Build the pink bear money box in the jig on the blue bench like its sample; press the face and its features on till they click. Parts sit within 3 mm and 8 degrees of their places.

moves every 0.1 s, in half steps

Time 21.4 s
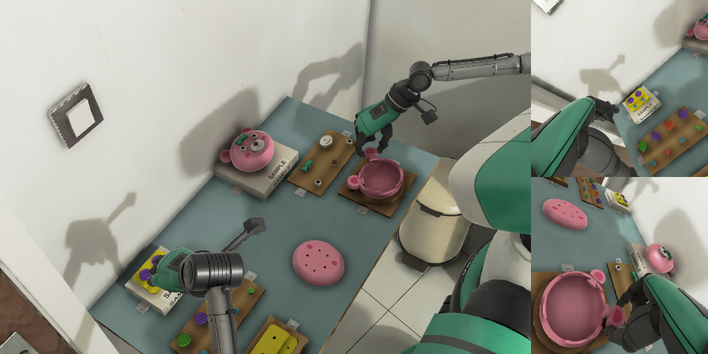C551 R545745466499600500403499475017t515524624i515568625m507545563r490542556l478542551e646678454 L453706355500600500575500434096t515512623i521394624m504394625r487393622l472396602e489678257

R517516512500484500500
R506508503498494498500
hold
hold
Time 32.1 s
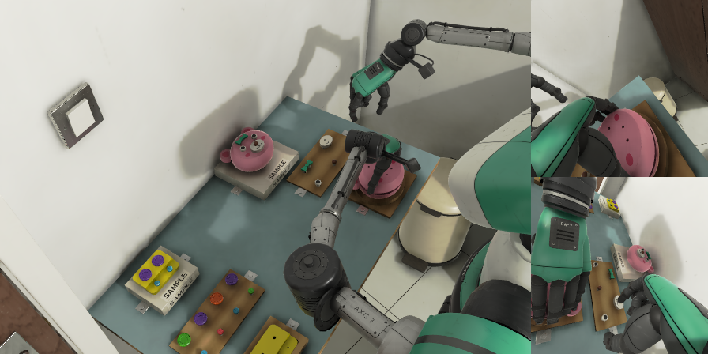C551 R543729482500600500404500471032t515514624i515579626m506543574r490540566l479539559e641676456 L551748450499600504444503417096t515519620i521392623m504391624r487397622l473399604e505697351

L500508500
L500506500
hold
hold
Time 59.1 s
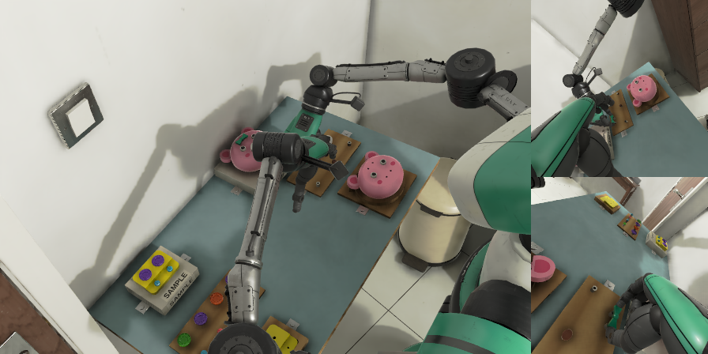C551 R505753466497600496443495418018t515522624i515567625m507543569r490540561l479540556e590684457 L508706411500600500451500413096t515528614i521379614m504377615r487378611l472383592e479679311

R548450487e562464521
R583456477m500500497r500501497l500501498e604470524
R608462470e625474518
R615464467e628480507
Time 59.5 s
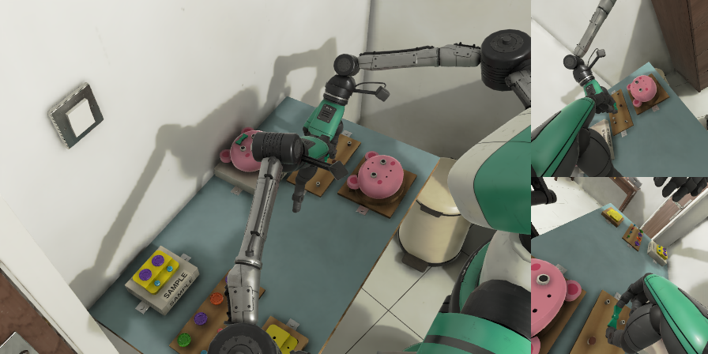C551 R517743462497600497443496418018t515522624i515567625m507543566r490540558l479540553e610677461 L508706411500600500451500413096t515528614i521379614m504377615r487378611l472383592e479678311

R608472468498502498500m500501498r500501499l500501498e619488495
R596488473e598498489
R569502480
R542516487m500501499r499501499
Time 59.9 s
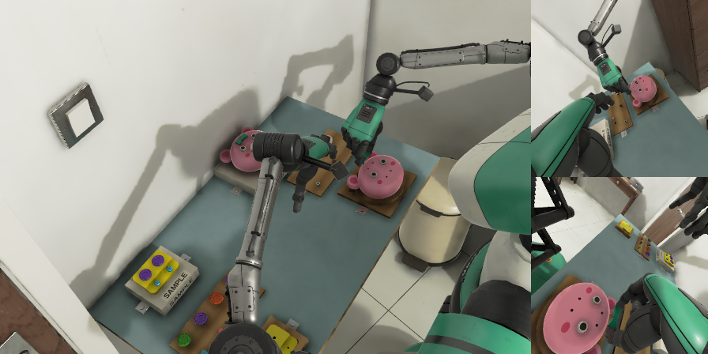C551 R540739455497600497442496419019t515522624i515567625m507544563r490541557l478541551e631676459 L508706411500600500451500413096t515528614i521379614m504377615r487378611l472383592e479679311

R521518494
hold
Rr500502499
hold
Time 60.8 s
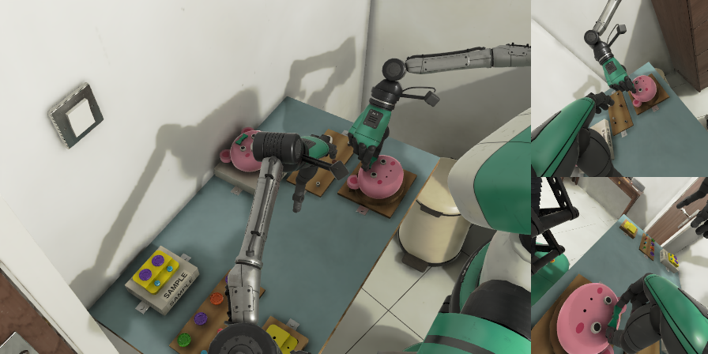C551 R543742455498600497442496419019t515522624i515567625m507545563r490543556l478541551e633677459 L508706411500600500451500413096t515528614i521379614m504377615r487378611l472383592e479679311

R500506500
hold
hold
Rt501512498i502490498
Rt500503500i500498500
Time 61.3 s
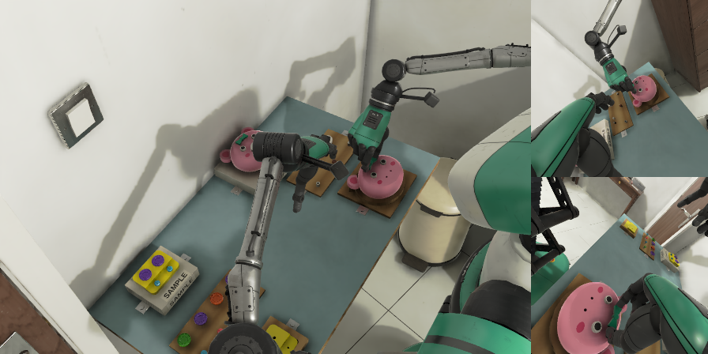C551 R543743455498600497442496419020t515522624i515568625m507545563r490543556l478541551e633677459 L508706411500600500451500413096t515528614i521379614m504377615r487378611l472383592e479679311

Rt500499500i500501500
Rt500498500i500501500
Rt500497500i500501500
Rt500497500i500501500
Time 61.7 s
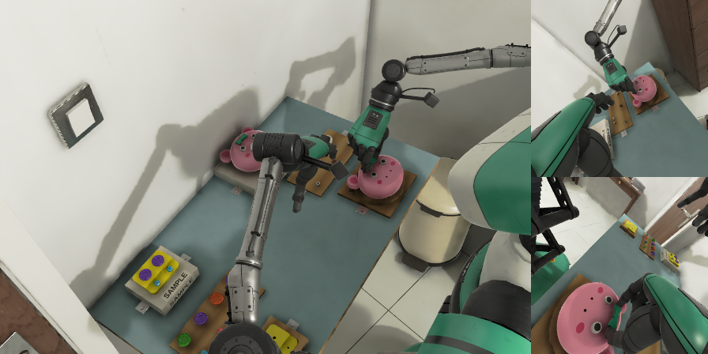C551 R543743454498600497442496418022t515521624i515570625m507545563r490543556l478541551e633677459 L508706411500600500451500413096t515528614i521379614m504377615r487378611l472383592e479679311

Rt500492500i500508500m500499503r500499502l500499501
Rt500491500i500508500m500499506r500496504l501497503
Rt500491500r500499505l501498505
Rt501493500m500500506r500499503
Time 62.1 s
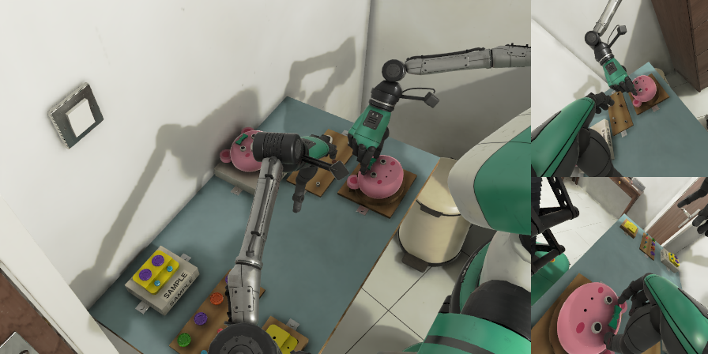C551 R543743454498600497442496418032t515514624i515578625m507544568r490541560l479539555e633677459 L508706411500600500451500413096t515528614i521379614m504377615r487378611l472383592e479679311

R502498500m500500506r500500506
R502486500l500501503
R498476498t500499500r500499504
R489476487498500502500t500504500r500500502l500500502
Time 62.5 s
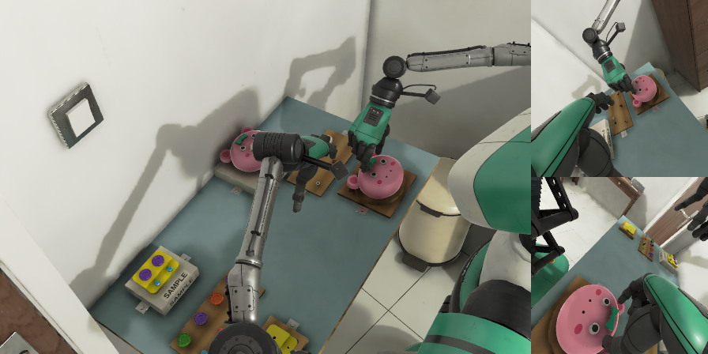C551 R543740454498600496442496419036t515510624i515578625m507544573r490540565l478540558e634677459 L508706411500600500451500413096t515528614i521379614m504377615r487378611l472383592e479679311

R481482474498500504500l500500501
R478490467498500504500l500500501
R481500472498500502500t500502500m500500501l500500501
R490512485
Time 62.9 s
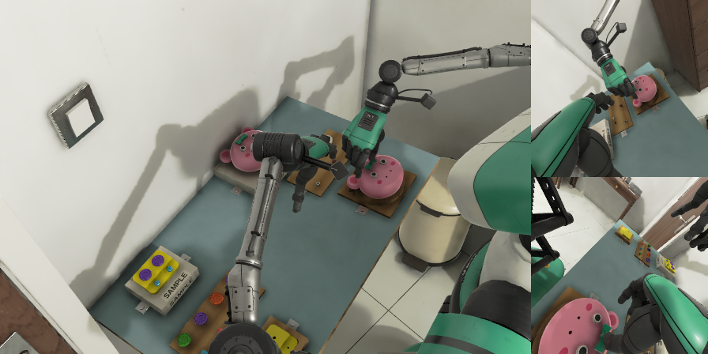C551 R538738448496600495442493419032t515514624i515578625m507544574r490540566l478540559e632677459 L508706411500600500451500413096t515528614i521379614m504377615r487378611l472383592e479679311

R498518496
R502518500
R504524502t499500501
R504530502
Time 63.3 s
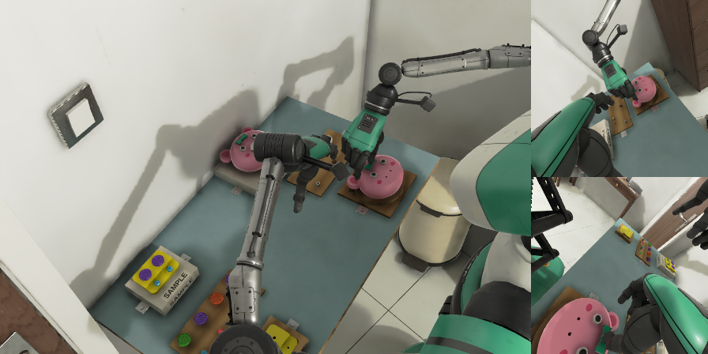C551 R538739448496600496442494419031t515515624i515578625m507544574r490540566l478540559e631677459 L508706410500600500451500413096t515528614i521379614m504377615r487378611l472383592e479679311

R504534504
R504536502
hold
hold
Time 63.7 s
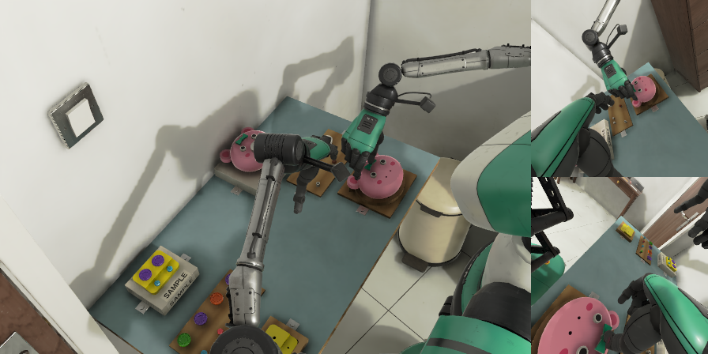C551 R538739448496600498442496419030t515516624i515578625m507544574r490540566l478540559e631677459 L508706410500600500451500413096t515528614i521379614m504377615r487378611l472383592e479679311

R504528502t499498501
R502522500492498501500t499498502
R502516500t499497502
R502510500
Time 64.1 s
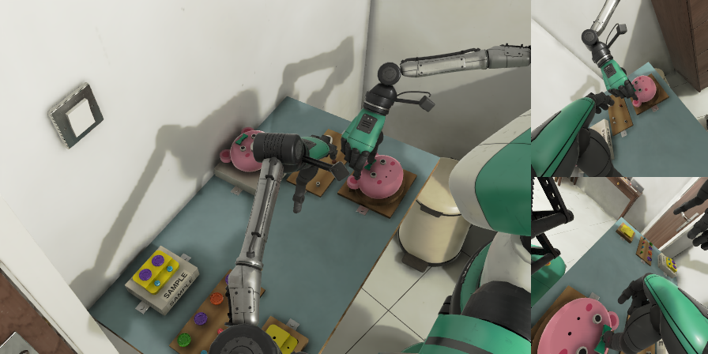C551 R538739448497600497442495419030t515516625i515578625m507544574r490540566l478540559e631677459 L508706410500600500451500413096t515528614i521379614m504377615r487378611l472383592e479679311

R502502500
R502496502t499497500
R507490509498500502500
R512486517t500499499
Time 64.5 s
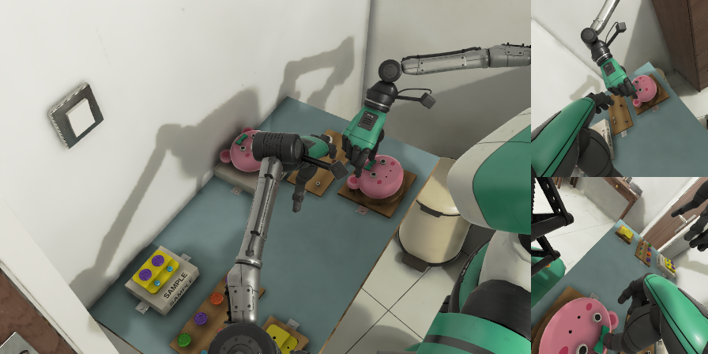C551 R539737449496600495442494418033t514513625i515578625m507544574r490540566l478540559e632677459 L508706411500600500451500413096t515528614i521379614m504377615r487378611l472383592e479679311

R521490527502500500500t500501499
R525496531502500498500t501502499
R516500522
hold
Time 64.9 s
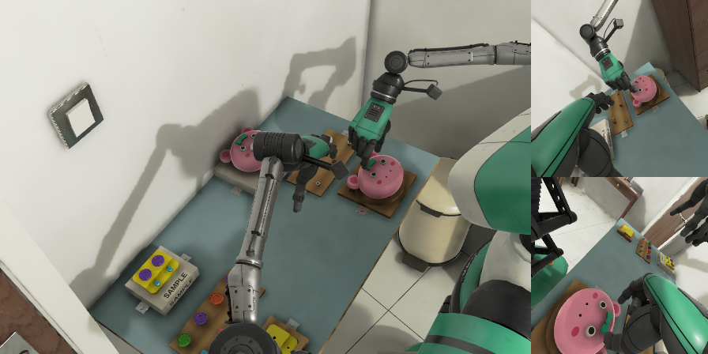C551 R543737454497600496442495418031t515515624i515578625m507544574r490540566l478540559e635677458 L508706411500600500451500413096t515528614i521379614m504377615r487378611l472383592e479679311

hold
hold
R490502485e490492503
R481504474498500502500
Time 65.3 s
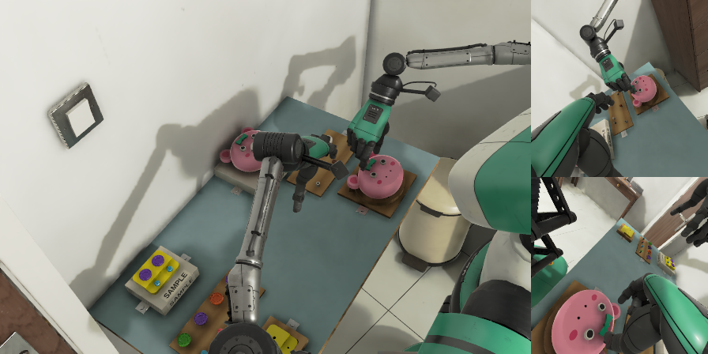C551 R541737452497600496442495418031t515515624i515578625m507544574r490540566l478540559e634676459 L508706411500600500451500413096t515528614i521379614m504377615r487378611l472383592e479679311

R479504471
R481508474498500502500
R490512485
R496518496
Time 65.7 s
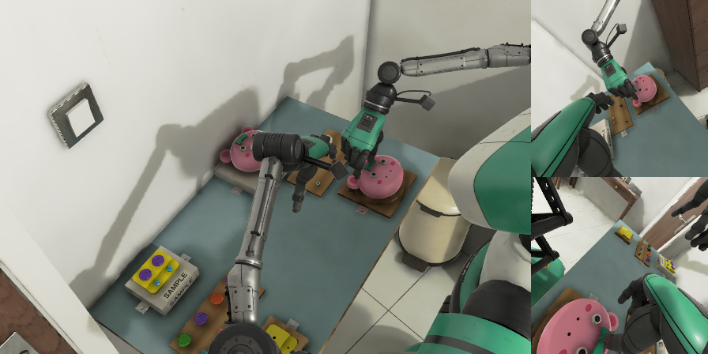C551 R538739448496600494442493419031t515515624i515578625m507544574r490540566l478540559e631676459 L508706411500600500451500413096t515528614i521379614m504377615r487378611l472383592e479678311

R502518500
R502516502
R504520502
R502524502
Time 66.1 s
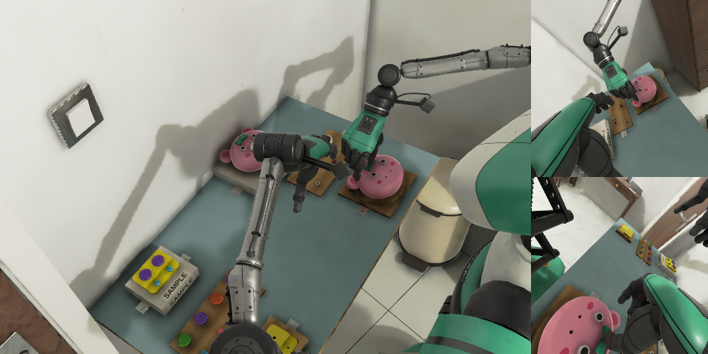C551 R538740448496600496442494419030t516516624i515578625m507544574r490540566l478540559e631677459 L508706410500600500451500413096t515528614i521379614m504377615r487378611l472383592e479678311

Rt499499501
Rt499498501
R504524500
Rt498497501
R504518502t498495501i500502500
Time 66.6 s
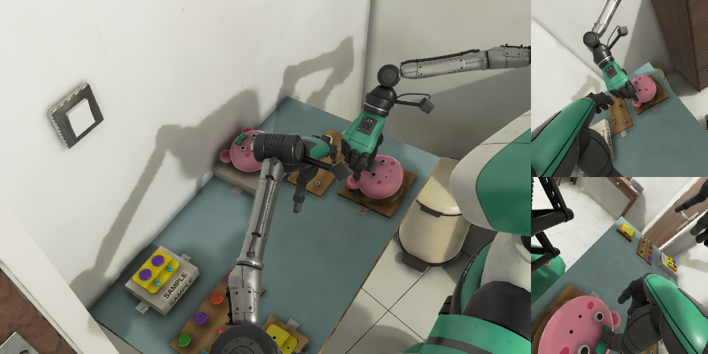C551 R538741448497600496442495419030t515516624i515579625m507544574r490540566l478540559e631677459 L508706410500600500451500413096t515528614i521379614m504377615r487378611l472383592e479679311

R501494506t498494501
R494470517
R472476555498500502500
R454504589t501501500e432496510
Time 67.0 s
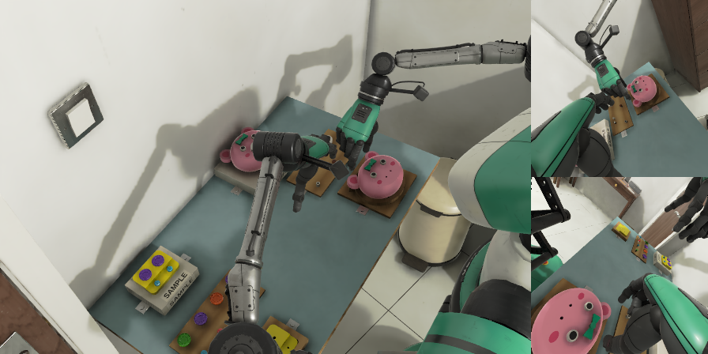C551 R534737457496600495442494419036t514511625i515580625m507544574r490540566l478540559e628677460 L508706411500600500451500413096t515528614i521379614m504377615r487378611l472383592e479679311

R444528606e406502509
R439536612502498498500
R446536603504498498500
R454528587
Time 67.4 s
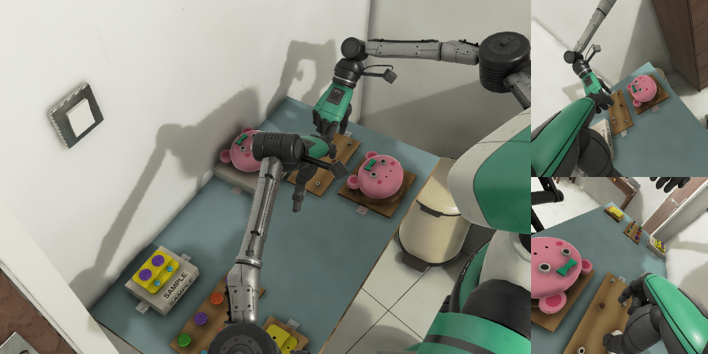C551 R523744479497600495443494418035t515512625i515580625m507544574r490540566l478540559e606679461 L508706411500600500451500413096t515528614i521379614m504377615r487378611l472383592e479678311

R467520563504500500500
R477514540
R490506521
hold
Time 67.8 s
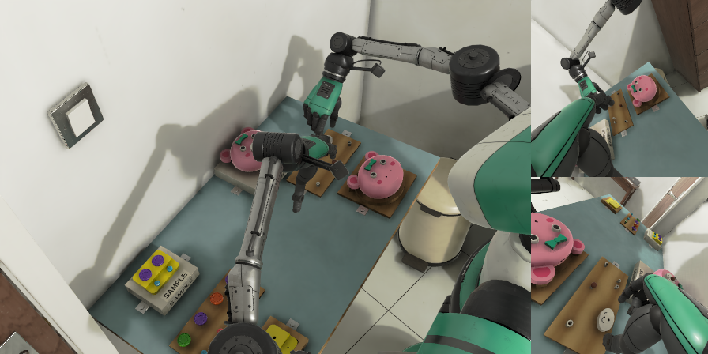C551 R519747486497600496443495418035t515512625i515580625m507544574r490540566l478540559e591684457 L508706411500600500451500413096t515528614i521379614m504377615r487378611l472383592e479678311

hold
hold
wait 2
R500498502
hold
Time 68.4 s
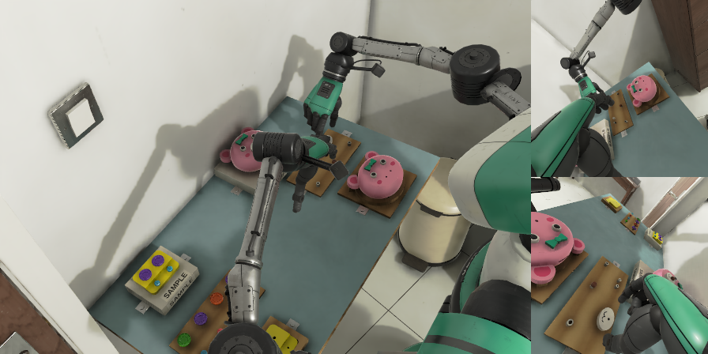C551 R519747487497600497443496418035t515512625i515580625m507544574r490540566l478540559e591684457 L508706411500600500451500413096t515528614i521379614m504377615r487378611l472383592e479678311

hold
hold
R500516496500502498500
R501534492
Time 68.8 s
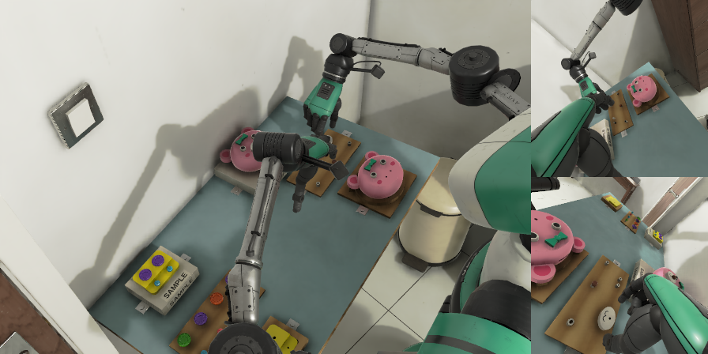C551 R519749486498600497442496418035t515512625i515580625m507544574r490540566l478540559e591684457 L508706411500600500451500413096t515528614i521379614m504377615r487378611l472383592e479678311

R501538494500502500500
R500528498
R500516498
hold
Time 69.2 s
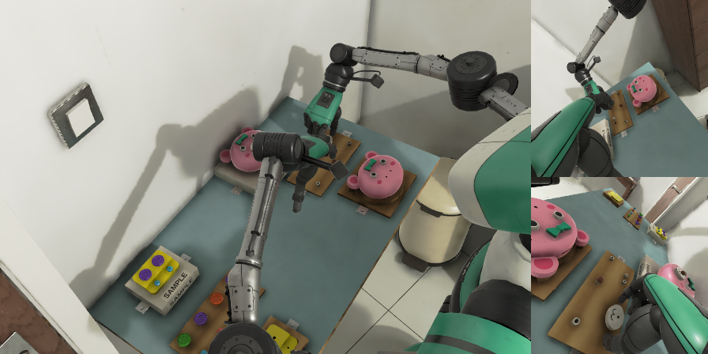C551 R519754486498600497442496419035t515512625i515580625m507544574r490540566l478540559e591687456 L508706411500600500451500413096t515528614i521379614m504377615r487378611l472383592e479678311

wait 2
Rt500503500i500497500
Rt500505500i500495500
hold
Rt500505500i500495500
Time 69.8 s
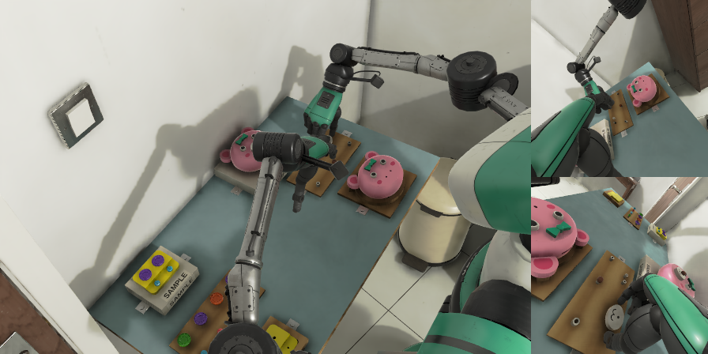C551 R519754486498600497442496419029t515516625i515576625m507544574r490540566l478540559e591687456 L508706411500600500451500413096t515528614i521379614m504377615r487378611l472383592e479678311

Rt500505500i500495500
Ri500495500
Rt500505500i500495500
Rt500503499i500497499
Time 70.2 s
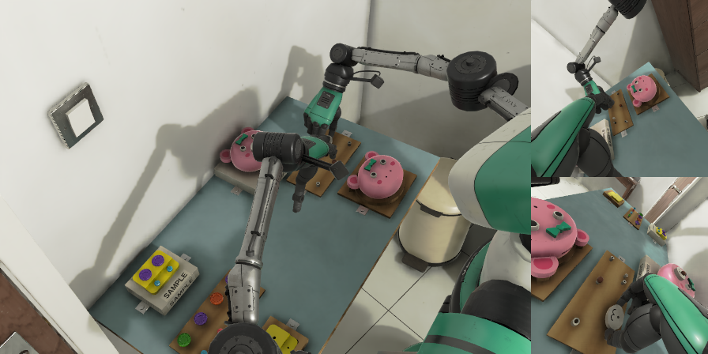C551 R519754486498600497442496419023t515520625i515572626m507544574r490540566l478540559e591687456 L508706411500600500451500413096t515528614i521379614m504377615r487378611l472383592e479678311

Rt501509498i502491498m500500498r500500499l501500499
Rt501515496i502485496m500500497r500500497l501500497
R500498500t501518496i502483496
R500492500m500500497r500500497
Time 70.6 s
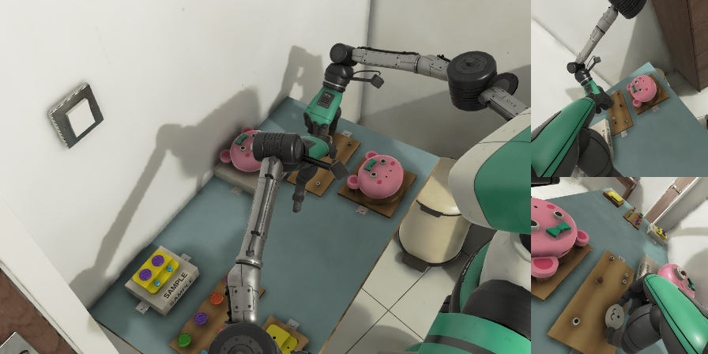C551 R519754486498600497442496419021t515521624i515571625m507544572r490540563l479540557e591687456 L508706411500600500451500413096t515528614i521379614m504377615r487378611l472383592e479678311

R502482500m500500497r500500497l501500498
R507464495m500500497l501501498e521474510
R514450485m500500497r500500497l500501498e542464517
R535454462e582462521
